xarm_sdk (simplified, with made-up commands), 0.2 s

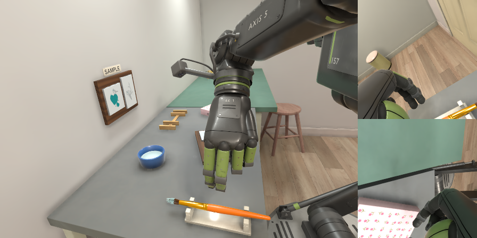R 362 -342 119, 50 64 -59, -71 -8 -70, 8, tips 15 30 125, 16 63 125, 7 44 75, -10 40 66, -22 39 59. L 431 282 115, 6 -1 -100, -12 -99 0, 26, tips 15 -26 124, 23 -67 125, 7 -67 125, -10 -40 66, -21 -39 60. Base. Camera 433 568 341, 18 -91 -38, -98 -15 -11
right.set_servo_cartesian([362.1, -342.1, 119.5, -130.0, 24.4, -57.2])
right.set_gripper_position(75)
right.move_thumb(15.3, 30.1, 124.6)
right.move_index(15.5, 63.4, 125.2)
right.move_middle(6.5, 43.8, 74.6)
right.move_ring(-9.6, 40.0, 66.2)
right.move_little(-21.5, 39.1, 59.4)
left.set_servo_cartesian([430.8, 282.3, 115.4, 180.0, -3.2, -7.1])
left.set_gripper_position(233)
left.move_thumb(14.9, -26.1, 124.1)
left.move_index(23.5, -67.4, 125.3)
left.move_middle(6.6, -67.5, 125.1)
left.move_ring(-9.8, -39.7, 65.5)
left.move_little(-21.4, -38.8, 59.5)
base.move(0.0, 0.0, 0.0)

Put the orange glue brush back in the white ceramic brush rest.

right.set_servo_cartesian([362.4, -342.3, 119.4, -130.0, 24.4, -57.2])
right.move_thumb(15.2, 30.5, 124.3)
right.move_index(15.4, 63.8, 125.2)
right.move_middle(6.5, 43.7, 74.6)
right.move_ring(-9.6, 40.1, 66.4)
right.move_little(-21.4, 39.1, 59.5)
left.set_servo_cartesian([431.5, 282.5, 123.9, 180.1, -3.1, -6.7])
left.set_gripper_position(232)
left.move_thumb(14.8, -26.2, 124.1)
left.move_index(23.5, -67.8, 125.3)
left.move_middle(6.6, -67.4, 125.1)
left.move_ring(-9.8, -39.6, 65.5)
left.move_little(-21.0, -39.1, 59.6)
